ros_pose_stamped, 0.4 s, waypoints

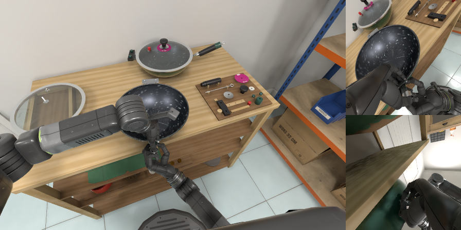R 388 4 58, 79 -1 61, 3 100 -1, 0, tips 16 36 106, 20 54 108, 6 45 75, -9 41 67, -21 40 61. L 367 -1 84, -35 -6 -93, -93 16 34, 49, tips 15 -17 124, 21 -78 125, 4 -83 125, -12 -75 122, -28 -90 109. Base. Head -10 52. Camera 64 -12 630, 60 -11 -79, -17 -98 0
right_pose: {position: {x: 0.3884, y: 0.0042, z: 0.0584}, orientation: {x: 0.000, y: 0.443, z: -0.016, w: 0.896}}
right_gripper: {position: 0.0000}
right_thumb: {thumb_x: 0.0155, thumb_y: 0.0363, thumb_z: 0.1059}
right_index: {index_x: 0.0203, index_y: 0.0545, index_z: 0.1078}
right_middle: {middle_x: 0.0061, middle_y: 0.0446, middle_z: 0.0755}
right_ring: {ring_x: -0.0094, ring_y: 0.0408, ring_z: 0.0673}
right_little: {little_x: -0.0210, little_y: 0.0402, little_z: 0.0606}
left_pose: {position: {x: 0.3672, y: -0.0014, z: 0.0836}, orientation: {x: 0.640, y: -0.747, z: -0.095, w: 0.156}}
left_gripper: {position: 0.0487}
left_thumb: {thumb_x: 0.0151, thumb_y: -0.0170, thumb_z: 0.1239}
left_index: {index_x: 0.0212, index_y: -0.0779, index_z: 0.1254}
left_middle: {middle_x: 0.0038, middle_y: -0.0834, middle_z: 0.1251}
left_ring: {ring_x: -0.0122, ring_y: -0.0751, ring_z: 0.1216}
left_little: {little_x: -0.0279, little_y: -0.0903, little_z: 0.1089}
base: {forward: 0.0000, left: 0.0000, turn_left: 0.000}
head: {pan: -0.174, tilt: 0.909}

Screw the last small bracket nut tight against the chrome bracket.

right_pose: {position: {x: 0.3880, y: 0.0049, z: 0.0585}, orientation: {x: 0.000, y: 0.443, z: -0.016, w: 0.896}}
right_gripper: {position: 0.0004}
right_thumb: {thumb_x: 0.0187, thumb_y: 0.0349, thumb_z: 0.1050}
right_index: {index_x: 0.0182, index_y: 0.0576, index_z: 0.1074}
right_ring: {ring_x: -0.0094, ring_y: 0.0408, ring_z: 0.0668}
right_little: {little_x: -0.0209, little_y: 0.0402, little_z: 0.0607}
left_pose: {position: {x: 0.3659, y: -0.0021, z: 0.0834}, orientation: {x: 0.640, y: -0.746, z: -0.097, w: 0.158}}
left_gripper: {position: 0.0338}
left_thumb: {thumb_x: 0.0141, thumb_y: -0.0250, thumb_z: 0.1229}
left_index: {index_x: 0.0210, index_y: -0.0740, index_z: 0.1246}
left_middle: {middle_x: 0.0036, middle_y: -0.0794, middle_z: 0.1242}
left_ring: {ring_x: -0.0126, ring_y: -0.0739, ring_z: 0.1215}
left_little: {little_x: -0.0278, little_y: -0.0905, little_z: 0.1090}
base: {forward: 0.0004, left: -0.0006, turn_left: 0.000}
head: {pan: -0.177, tilt: 0.907}
